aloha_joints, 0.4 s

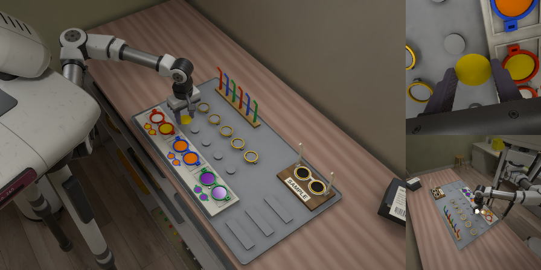R joints -49 101 92 122 82 82 37, 640 -87 67, 0 -1 -100, -94 33 0, 46. Torso joints 606. Base. Camera -111 -735 1134, 52 39 -76, 59 -81 -1
[-0.858, 1.758, 1.606, 2.133, 1.431, 1.435, 0.647, 0.41, 0.606, 0.000, 0.000, 0.000]

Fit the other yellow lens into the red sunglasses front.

[-1.130, 1.760, 1.589, 2.243, 1.431, 1.438, 0.807, 0.40, 0.606, 0.000, 0.000, 0.000]
